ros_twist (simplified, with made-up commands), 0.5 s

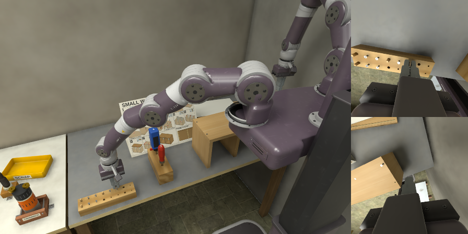R 379 -274 1123, -1 0 -100, -20 -98 0, 0. L 296 624 867, 0 1 -100, 3 -100 -1, 6. Base. Camera -383 591 1659, 77 -29 -57, -36 -93 -2

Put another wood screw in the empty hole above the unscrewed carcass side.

right_twist: {linear: {x: 0.000, y: 0.000, z: 0.000}, angular: {x: 0.00, y: 0.00, z: 0.00}}
right_gripper: {position: 0.000}
left_twist: {linear: {x: 0.003, y: -0.023, z: 0.111}, angular: {x: 0.00, y: 0.00, z: 0.00}}
left_gripper: {position: 0.000}
cmd_vel: {linear: {x: 0.000, y: 0.000}, angular: {z: 0.000}}
